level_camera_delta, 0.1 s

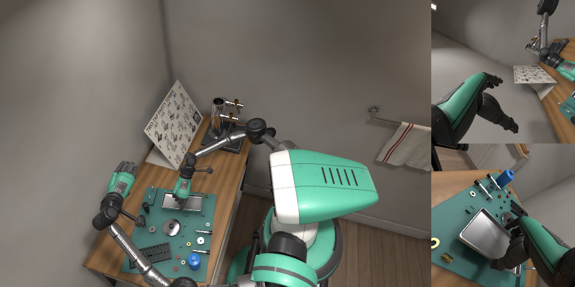R -138 1250 696, -23 97 0, -10 -2 -100, 54, tips 15 1 125, 15 95 126, 6 44 68, -10 40 60, -21 40 55. L -310 922 591, -25 76 60, -39 49 -78, 96, tips 15 12 123, 21 -106 124, 4 -106 125, -13 -107 122, -28 -104 102. Base. Camera 2084, 1 76 65, 100 -2 0

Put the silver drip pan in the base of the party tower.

R499498500500500500485t501524500i501478501m501500497r500501497l500501498 L500500500 B500500500
